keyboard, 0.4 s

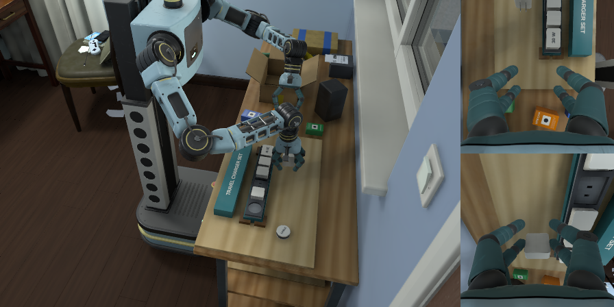R 202 933 923, 10 99 5, -98 9 19, 35, tips 19 -26 131, 19 26 131, -19 28 131, -19 -27 131. L 217 864 1157, -10 88 -47, -98 1 22, 57, tips 19 37 131, 19 -37 131, -19 -37 131, -19 37 131. Base. Camera 1045, 0 69 72, 100 0 0

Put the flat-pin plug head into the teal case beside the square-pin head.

R> a12 r15 s4 k9 q8 l5
